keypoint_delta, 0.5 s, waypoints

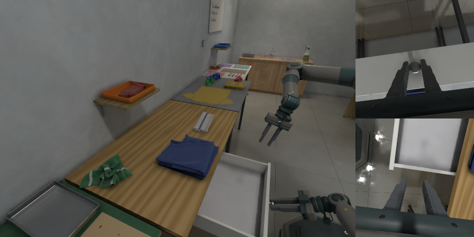R 506 630 869, -30 95 -2, -87 -27 40, 39. L 467 810 590, -78 51 37, -43 0 -91, 29. Base. Camera 1479, 0 48 88, 100 1 0

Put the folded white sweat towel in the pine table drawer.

R499497503502500497500500492 L508491497491503480512503521 B500500500
